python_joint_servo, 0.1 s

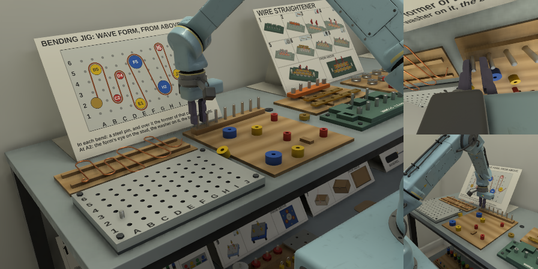R joints 4 44 21 90 -35 59 7, 618 90 48, -1 0 -100, 3 -100 0, 15. Torso joints 458. Camera -156 589 368, 78 -51 -37, -57 -82 -6
arm.servo_j([0.075, 0.760, 0.372, 1.569, -0.607, 1.033, 0.113])
arm.gripper.move(0.015)
torso.move(0.458)

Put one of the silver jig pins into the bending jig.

arm.servo_j([0.075, 0.759, 0.371, 1.569, -0.607, 1.034, 0.113])
